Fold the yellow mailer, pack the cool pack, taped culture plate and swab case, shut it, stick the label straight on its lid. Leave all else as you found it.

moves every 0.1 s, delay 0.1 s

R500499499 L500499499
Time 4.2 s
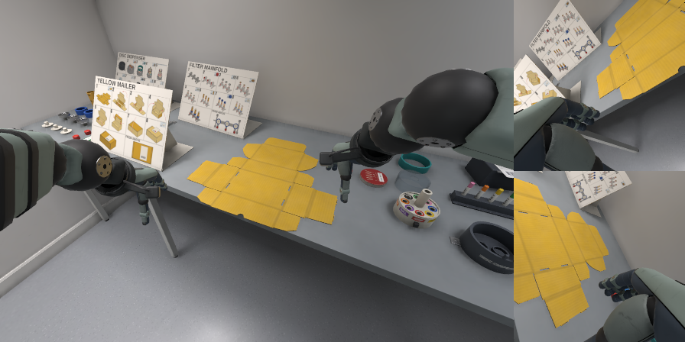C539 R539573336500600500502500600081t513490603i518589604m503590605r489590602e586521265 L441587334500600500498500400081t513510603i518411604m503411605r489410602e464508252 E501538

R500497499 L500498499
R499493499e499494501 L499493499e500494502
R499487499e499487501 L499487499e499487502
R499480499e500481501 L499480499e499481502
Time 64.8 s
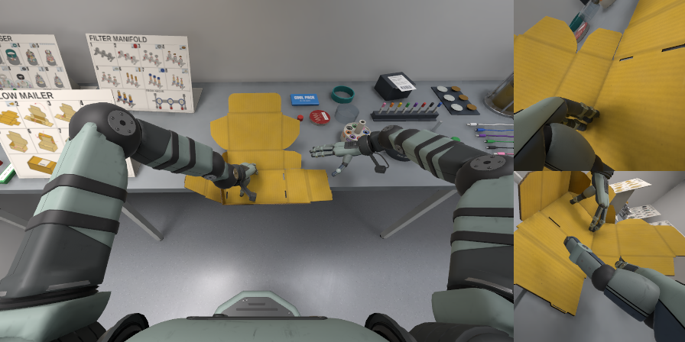C555 R565654368487599505406486532064t587548561i522621581m503628586r486620584e593574297 L490663353501600503454503411081t512512603i518411604m503406604r489410602e439559311 E500555

R485528524502505498500t501503494 Lt503490503m500510502
R478526515504502496500 Lm500510503
R477517507503499497500t500501499r500502497 Lt502489503m500511503
R478508499501495499500i500499500 Lt502488503
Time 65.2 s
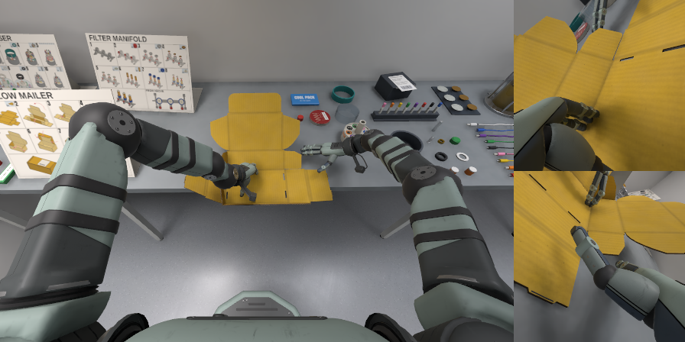C555 R558665377490599508408487537061t589551553i522622580m503628586r485622582e580588302 L490663352501600503454504412081t513512603i518411604m503407604r489410602e439558310 E500555

R487498488499491501500 Lm500512502
R498492477497488503500i500499501 Lt502488503m500513502
R503487472497488502500t500499500 L497511496t502487503m500514502
R499484471499489501500t501499500i501500501 Lt502486504m500514503
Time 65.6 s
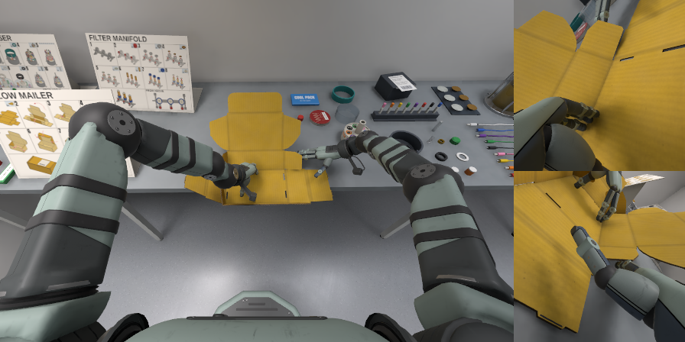C555 R555664371487599504404486525060t589552554i522621581m503628586r485621583e580587302 L491663352501600503453504412081t513513602i518411604m503407604r489410602e440558310 E500555

R489480477500489500500i502500501 Lm500515503
R479480484500488500500t500501500i503500500 Lt502485504
R470485488499491500500t499500500i504502497e498486502 Lm500516503e501507501
R466493488t500500499i504504493 Lt503485504
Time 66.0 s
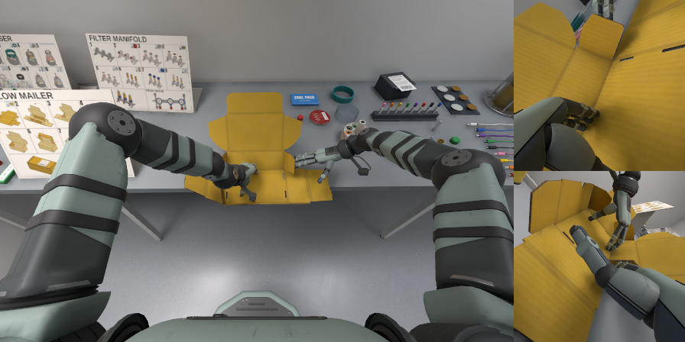C555 R549657363486599502401486510060t589551554i523619583m503628586r485621583e586576301 L490663353501600503454504412081t512512603i518411604m503407605r489410602e439558310 E500555

R465501489500498500500i500502497m502501500 Lm500517503
R466508492t500501500i498500501m503500502 Lm500518502
R467515496m504499502 Lt503485504
R471520501t500501500i498498502m503500500 Lt503484504m501519502
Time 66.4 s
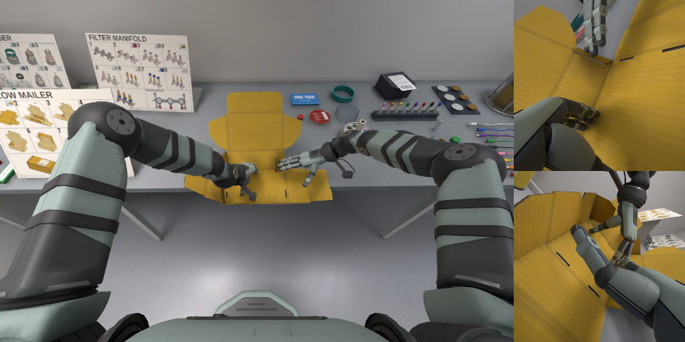C555 R535658359486599501401486507061t589551553i524622579m505629587r485621583e584573302 L490662353501600504453504412081t513512603i518411604m503408605r489410602e439558310 E500555

R482516502t500499499m500501498r499505493
R495506501m498503496 Lm501517502
R512492500t500499500m497504496r499505493 Lt502485503
R525482498500501500500t500501500m498504495r499505493
